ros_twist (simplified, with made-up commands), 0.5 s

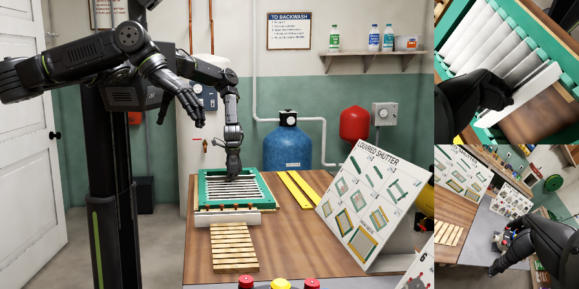R 401 -439 413, 0 0 -100, 100 0 0, 81, tips 13 -10 103, 18 89 104, 3 90 105, -11 90 102, -24 88 86. L 278 317 53, -24 61 -75, -32 68 66, 0, tips 12 -34 104, 20 -45 105, 5 -46 105, -9 -36 47, -18 -35 42. Base. Camera 747 -1185 539, -32 92 -21, 94 33 -2

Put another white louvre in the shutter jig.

right_twist: {linear: {x: 0.000, y: 0.000, z: 0.000}, angular: {x: 0.00, y: 0.00, z: 0.00}}
right_gripper: {position: 0.081}
right_thumb: {thumb_x: 0.000, thumb_y: 0.000, thumb_z: 0.000}
right_index: {index_x: 0.000, index_y: 0.000, index_z: 0.000}
right_middle: {middle_x: 0.000, middle_y: 0.000, middle_z: 0.000}
right_ring: {ring_x: 0.000, ring_y: 0.000, ring_z: 0.000}
right_little: {little_x: 0.000, little_y: 0.000, little_z: 0.000}
left_twist: {linear: {x: 0.000, y: 0.000, z: 0.000}, angular: {x: 0.00, y: 0.00, z: 0.00}}
left_gripper: {position: 0.000}
left_thumb: {thumb_x: -0.015, thumb_y: 0.081, thumb_z: 0.052}
left_index: {index_x: 0.011, index_y: -0.048, index_z: 0.026}
left_middle: {middle_x: 0.003, middle_y: -0.039, middle_z: 0.024}
left_ring: {ring_x: 0.000, ring_y: 0.000, ring_z: 0.000}
left_little: {little_x: 0.000, little_y: 0.000, little_z: 0.000}
cmd_vel: {linear: {x: 0.000, y: 0.000}, angular: {z: 0.000}}
